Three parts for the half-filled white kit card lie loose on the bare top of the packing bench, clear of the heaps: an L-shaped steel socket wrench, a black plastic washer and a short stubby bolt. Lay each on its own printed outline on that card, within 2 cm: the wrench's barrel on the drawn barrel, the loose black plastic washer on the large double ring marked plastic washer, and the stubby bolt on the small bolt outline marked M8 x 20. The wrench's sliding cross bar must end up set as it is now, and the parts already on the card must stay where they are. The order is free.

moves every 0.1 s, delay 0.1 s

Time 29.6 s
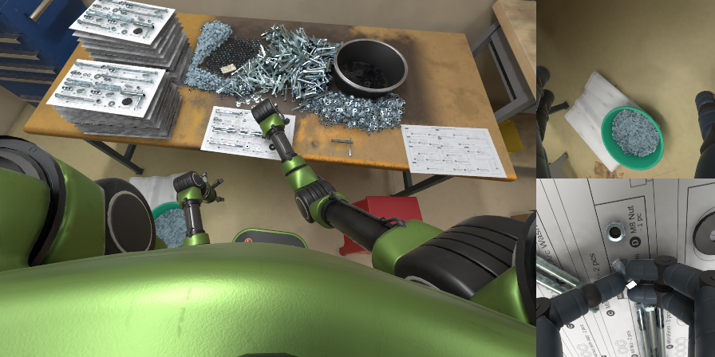C569 R501695382500600500478500402000t500491629i512509630m488508630e535640287 L434724325492587549557545431126t500575645i512426647m488426647e454650229

Rt500497500i500502500m500502500
Rt500496500i500504500m500504500
Rt500495500i500505500m500505500
Rt500493500i500509500m500509500
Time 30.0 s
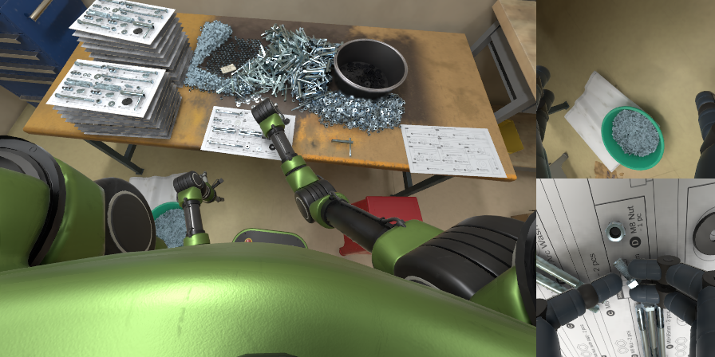C569 R501695382500600500478500402007t500487629i512512630m488511630e535640287 L434724325492587549557545431126t500575645i512426647m488426647e454650229

Rt500494500i500509500m500509500
Ri500508500m500508500
Ri500503500m500504500
Ri500499500m500499500
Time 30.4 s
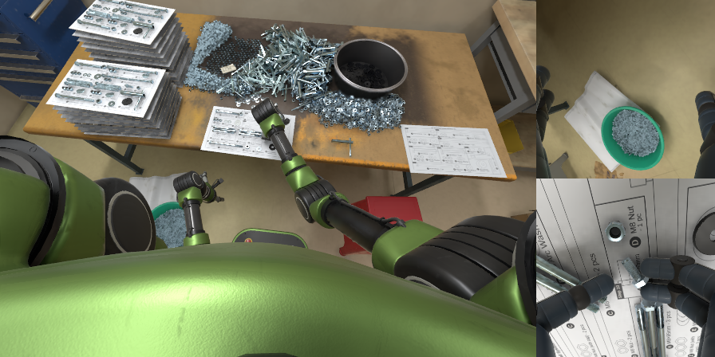C569 R501695382500600500478500402022t500481629i512521630m488521630e535640287 L434724325492587549557545431126t500575645i512426647m488426647e454650229

R500498499i500497500
R500496499
R500492499
R501488499
R501484499
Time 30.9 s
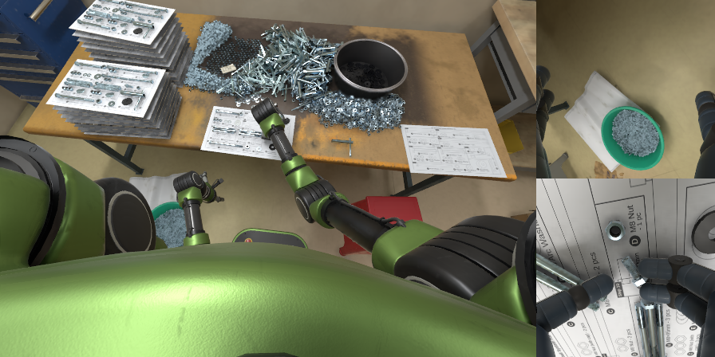C569 R501694382500600500478500402020t500481629i512518630m488518630e535640287 L434724325492587549557545431126t500575645i512426647m488426647e454650229

R501482499
R501485499
hold
hold
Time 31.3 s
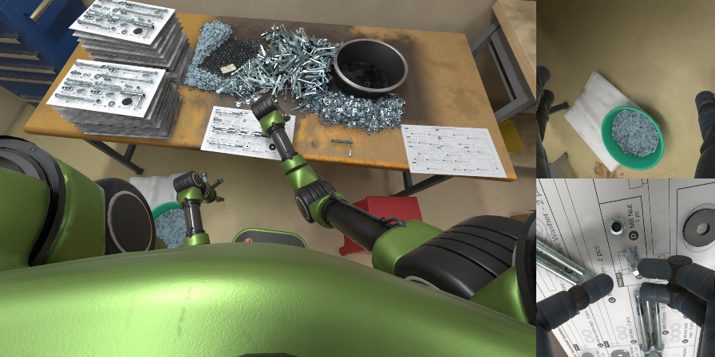C569 R501689382500600500478500402020t500481629i512518630m488518630e535640287 L434724325492587549557545431126t500575645i512426647m488426647e454650229

hold
hold
R505491498503500501500t500495500i500504500m500504500
R511484497506501502500t500492500i500507500m500507500
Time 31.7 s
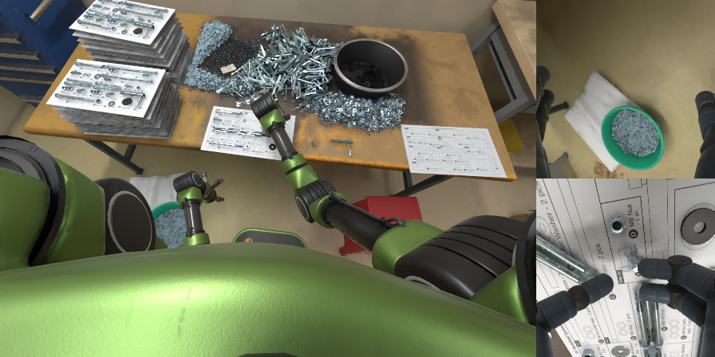C569 R501689382500600500478500402021t500480629i512519630m488519630e535640286 L434724325492587549557545431126t500575645i512426647m488426647e454650229

R520479495511501504500
R528480493515502505500
R537482491519502506500t500499500
R545485490521503506500
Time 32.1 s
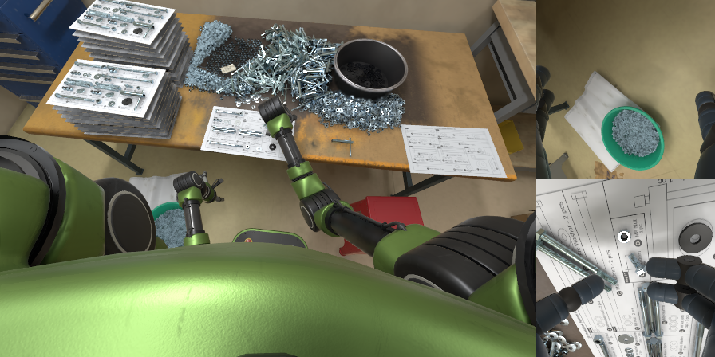C569 R508683381495599514476513404034t500474629i512525630m488525630e541646278 L434724325492587549557545431126t500575645i512426647m488426647e454650229

R553487488523503505500
R560489487524504504500
R566491486522505502500
R570493486518505500500
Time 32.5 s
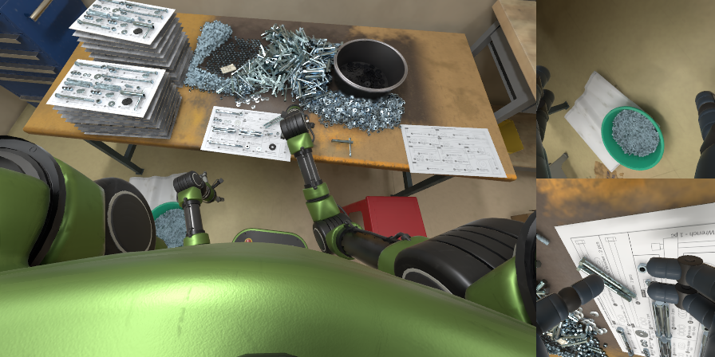C569 R525679378491592538472534410034t500474629i512525630m488525630e550652260 L434724326492587549557545431126t500575645i512426647m488426647e454650229

R572496487511506497500
R572498487505506496500
R572501488497506495500
R572503489490506494500
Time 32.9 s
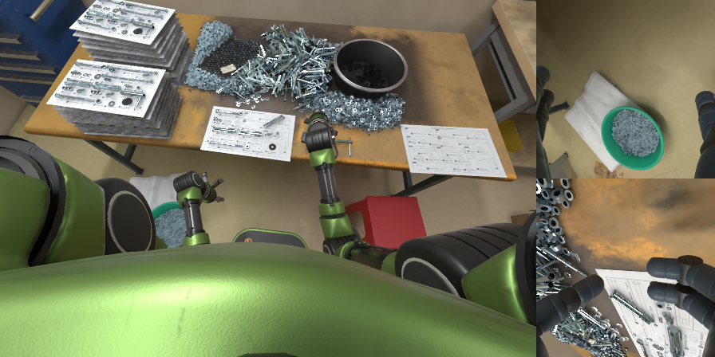C569 R548678374496589546468542415034t500474629i512525630m488525630e555654250 L434724326492587549557545431126t500575645i512426647m488426647e454650230

R569505490483505495500
R564506491479504496500
R558509492477504499500
R551510493476503500500
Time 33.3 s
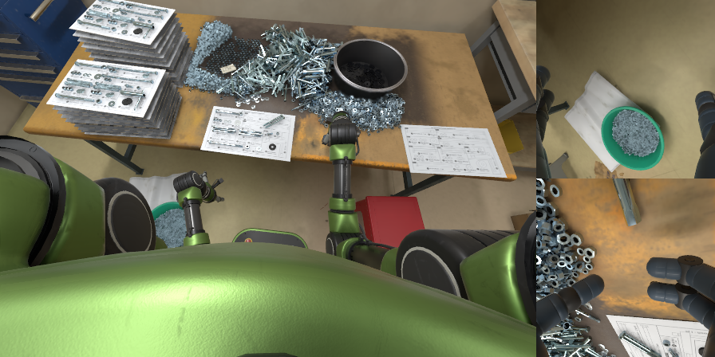C569 R568680371502596528465527410034t500474629i512525630m488525630e557653256 L434724326492587549557545431126t500575645i512426647m488426647e454650230

R543512494478503501500
R536514495480502502500
R527517496485502502500
R519518497489501501500
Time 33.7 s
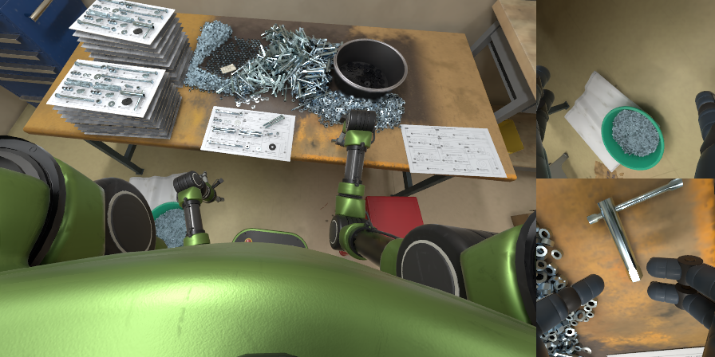C569 R581685369500600506462506408034t500474629i512525630m488525630e560651267 L434724326492587549557545431126t500575645i512426647m488426647e454650229

R511514498
R505508499497500500500
hold
hold
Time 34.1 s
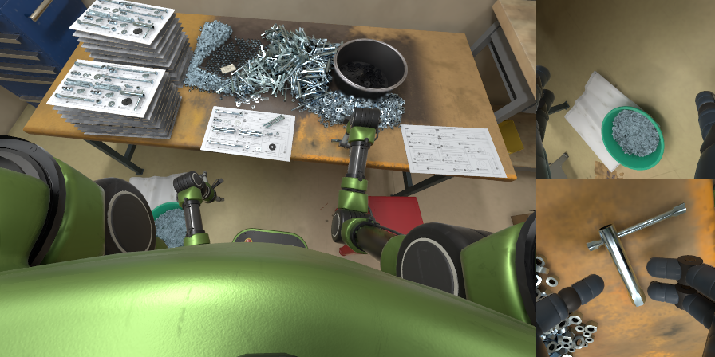C569 R583689369500600500462500408034t500474629i512525630m488525630e561650269 L434724326492587549557545431126t500575645i512426647m488426647e454650229

hold
hold
R500505500
R501512500500501500500
R501517500
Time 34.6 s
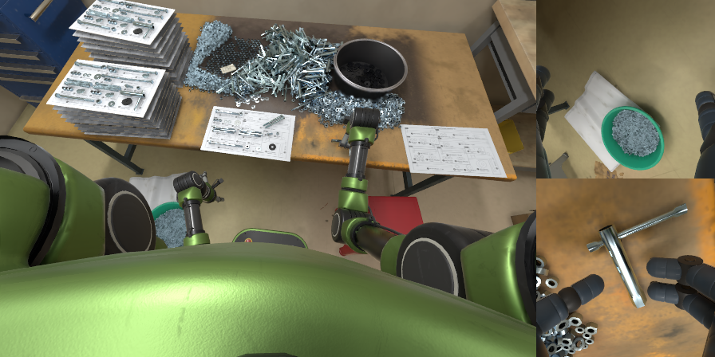C569 R584690369500600500462500408034t500474629i512525630m488525630e561650269 L434724326492587549557545431126t500575645i512426647m488426647e454650229

R501517500
R500514499
R500509499
hold
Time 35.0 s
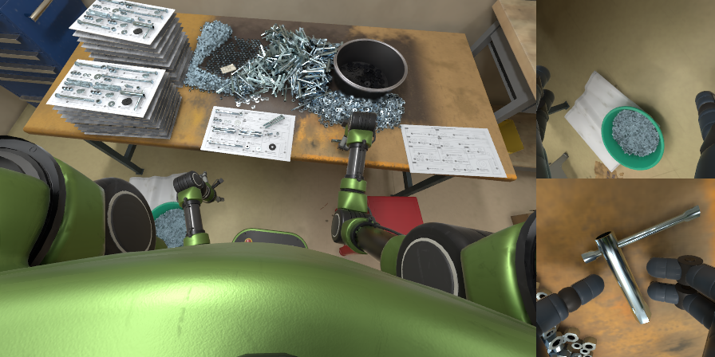C569 R584695369500600500461500408034t500474629i512525630m488525630e561650269 L434724326492587549557545431126t500575645i512426647m488426647e454650229

hold
hold
hold
Rt500505500i500495500m500495500
hold
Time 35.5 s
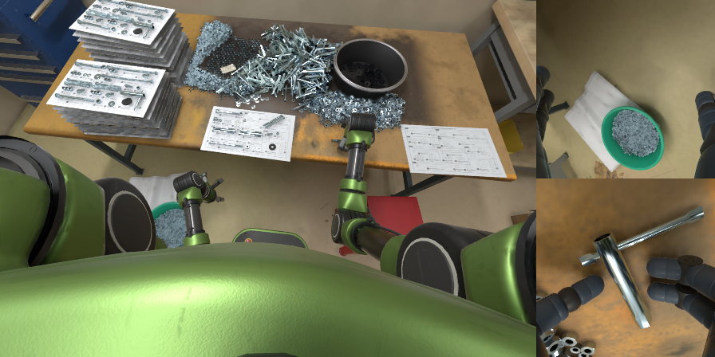C569 R584696369500600500461500408032t500475629i512524630m488524630e561650269 L434724326492587549557545431126t500575645i512426647m488426647e454650229

Rt500505500
Rt500505500i500495500m500495500
Rt500505500i500495500
Rt500505500i500495500m500495500
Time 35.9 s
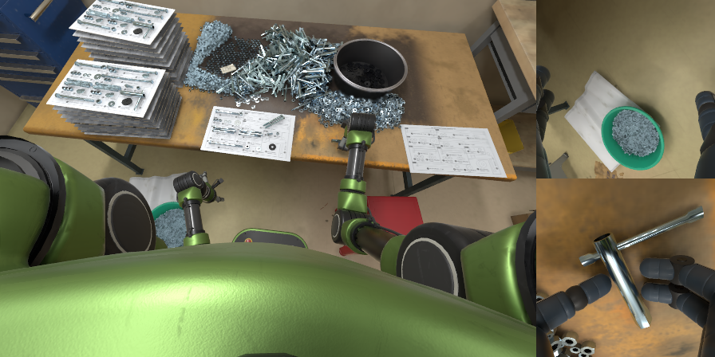C569 R584696369500600500461500408020t500481629i512518630m488518630e561650269 L434724326492587549557545431126t500575645i512426647m488426647e454650229

Rt500500501i500495500m500495500
Rt500499500i500495500m500501500
Ri500495501m500501500
Ri500495500
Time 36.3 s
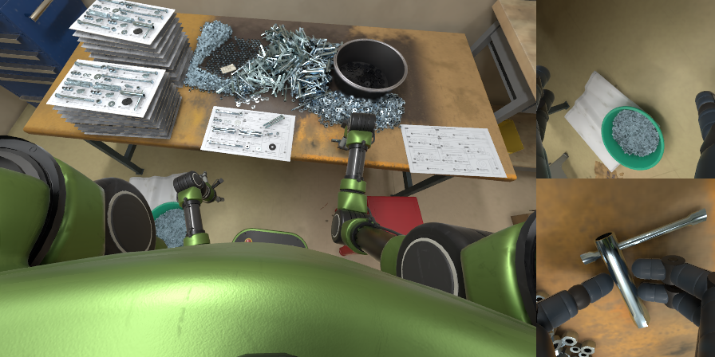C569 R584696369500600500461500408017t500481630i512512631m488518631e561650269 L434724326492587549557545431126t500575645i512426647m488426647e454650229

Ri500495500
Rt500501499i500499499m500499499
Rt500504498i500499499m500497499
Rt500506497i500498498m500496498
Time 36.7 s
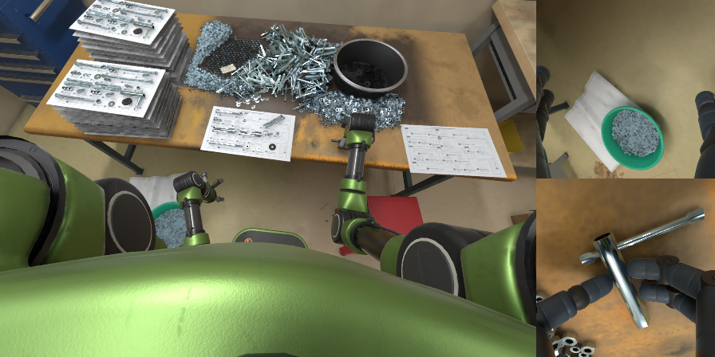C569 R584696369500600500461500408015t500482629i512510631m488517630e561650269 L434724326492587549557545431126t500575645i512426647m488426647e454650229

Rt500504499i500498499m500498500
hold
Rm500498500
Ri500497499
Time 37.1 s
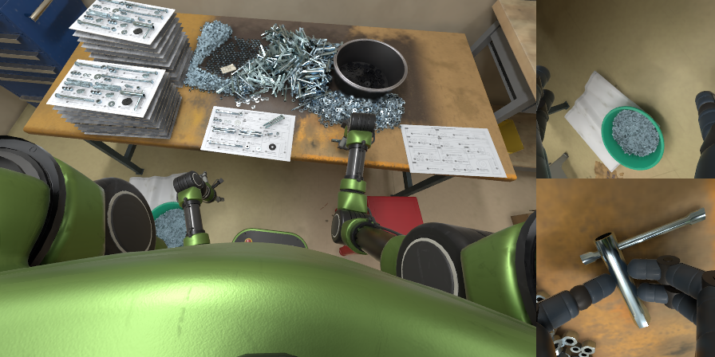C569 R584696369500600500461500408013t500483629i512510630m488516630e561650269 L434724326492587549557545431126t500575645i512426647m488426647e454650229

Rm500497499
hold
hold
R500499499
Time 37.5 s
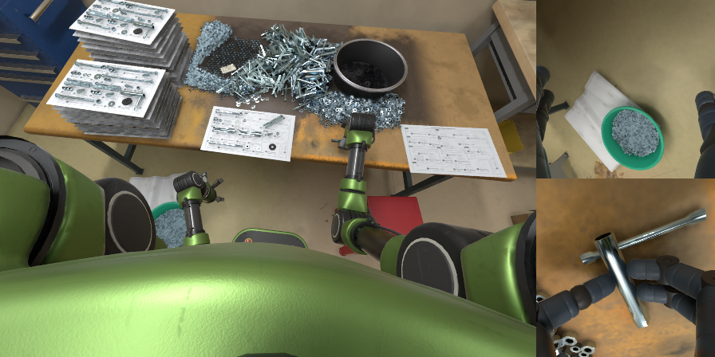C569 R584696369500600500461500408013t500483629i512510630m488516630e561650269 L434724326492587549557545431126t500575645i512426647m488426647e454650229

R500497499
R500496499
R500493499
R498489500t500503499m500498499
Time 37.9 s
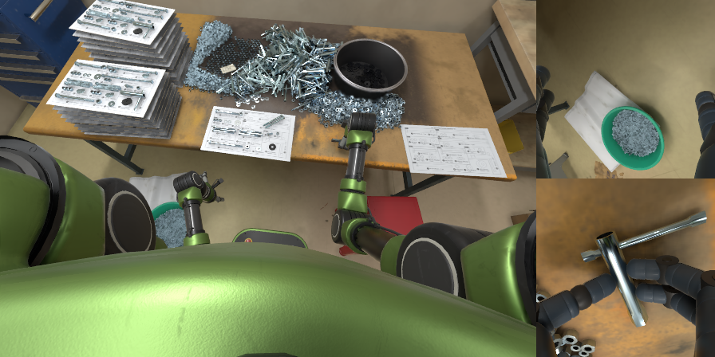C569 R584695369500600500461500408012t500484629i512510631m488515630e561650269 L434724326492587549557545431126t500575645i512426647m488426647e454650229

R495485500t500504499i500496498m500498499
R486483500m500497499
R475482500i500495498
R460484501499499500500t500504498i500495497
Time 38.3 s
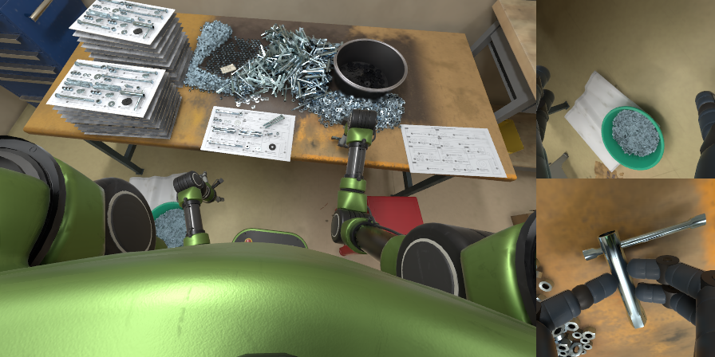C569 R580690369500600500461500408010t500485629i512510631m488514630e560650269 L434724326492587549557545431126t500575645i512426647m488426647e454650229

R449486501i500494497
R440489501
R434491501500499500500
R431494501
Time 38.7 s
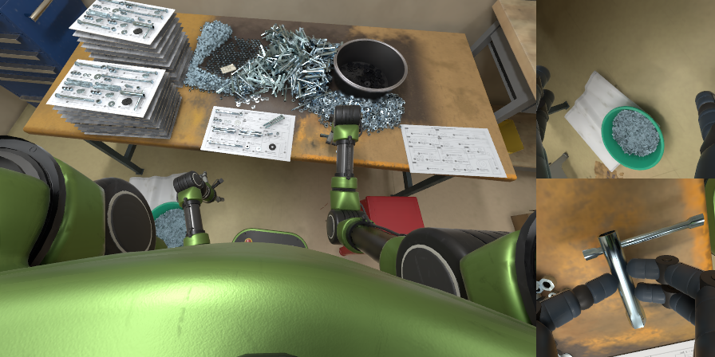C569 R564687370500600500462500408010t500485629i512510631m488514630e556650270 L434724325492587549557545431126t500575645i512426647m488426647e454650229

R429496502
R429498501500499500500
R429499502
R430501501
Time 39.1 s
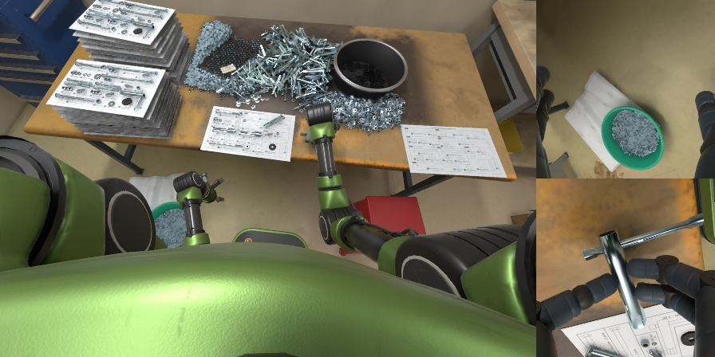C569 R542686371501600500463500407010t500485629i512510631m488514630e550649272 L434724326492587549557545431126t500575645i512426647m488426647e454650229

R431503501500499501500
R433505501
R438507501500499501500
R447511500
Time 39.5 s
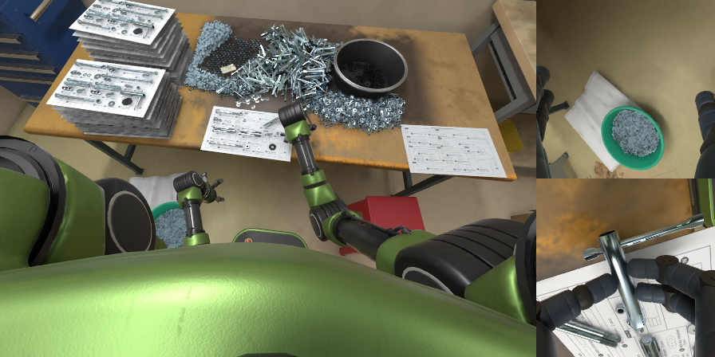C569 R521687371500600500463500407010t500485629i512510631m488514630e544647275 L434724326492587549557545431126t500575645i512426647m488426647e454650229

R459513500500499500500t500503499i500494496m500497498
R473515500
R486515500
R495512499
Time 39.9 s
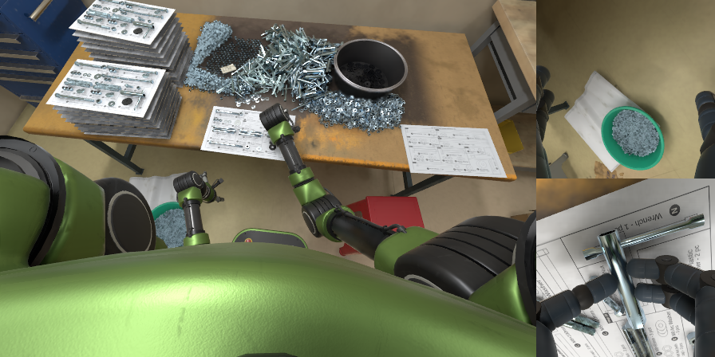C569 R510692371501600499464500407010t500485629i512510631m488514630e540646277 L434724325492587549557545431126t500575645i512426647m488426647e454650229

R499508499
hold
hold
hold
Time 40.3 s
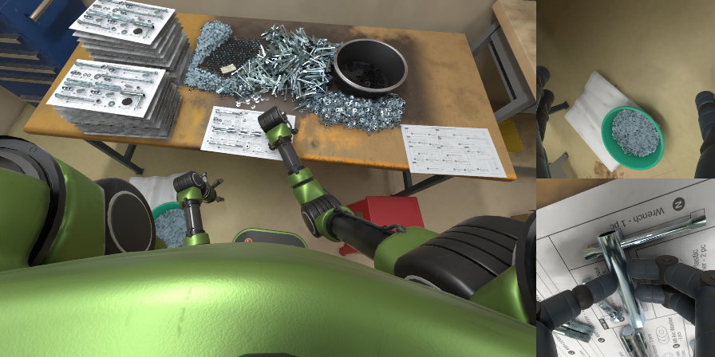C569 R510694372500600500464500407010t500485629i512509631m488514630e540646277 L434724326492587549557545431126t500575645i512426647m488426647e454650229

R501500499
hold
hold
hold
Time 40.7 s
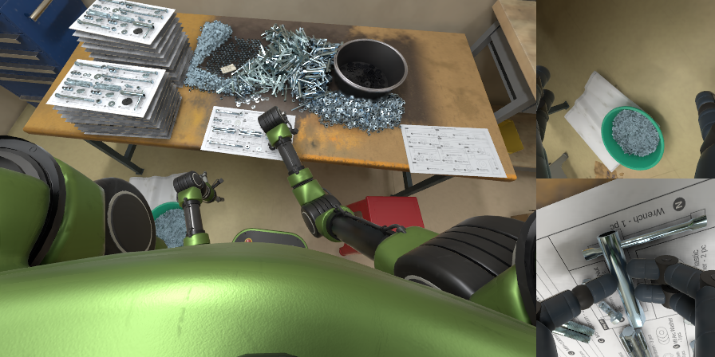C569 R510694372500600500464500407010t500485629i512509631m488514630e540646277 L434724326492587549557545431126t500575645i512426647m488426647e454650229

Rt500502500i500495497m500498499
Rt500501500i500498499m500499500
Rt500499500i500501500m500501500
Rt500498500i500502500m500502500
Rt500497500i500504500m500504500
